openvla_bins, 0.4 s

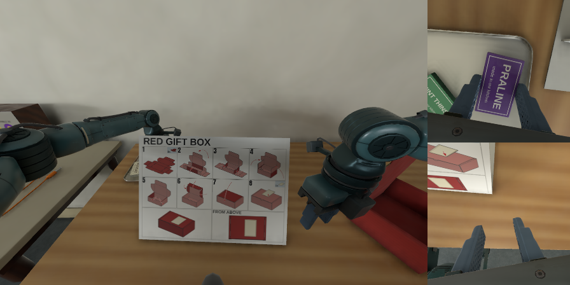R 220 165 310, 0 85 53, 96 -14 23, 39. L -198 90 622, 18 84 51, -13 53 -84, 47. Base. Camera 1244, 0 -85 -53

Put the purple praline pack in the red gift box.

128 128 128 128 128 128 91 131 121 122 128 128 128 100 128 128 128
